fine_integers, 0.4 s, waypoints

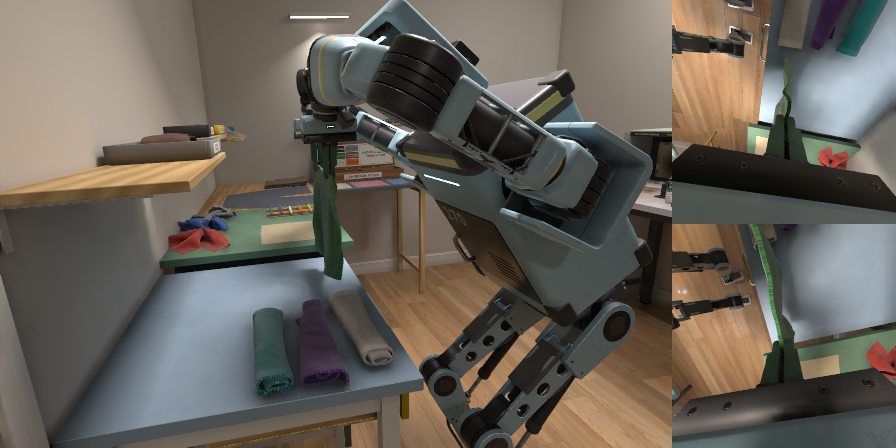R 420 -211 1053, 1 6 -100, 100 0 1, 4. L 423 -43 1057, 0 -25 -97, 100 -1 0, 3. Base. Camera 571 801 1162, -18 -95 -25, -98 20 -5
42030,-21065,105342,-21967,-21900,-824,351,42252,-4320,105737,20960,20830,-2613,261,0,0,0

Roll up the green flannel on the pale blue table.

39125,-21853,103765,-21897,-21805,-1001,568,39257,-5188,104205,20949,20854,-2613,0,-1,-39,-1
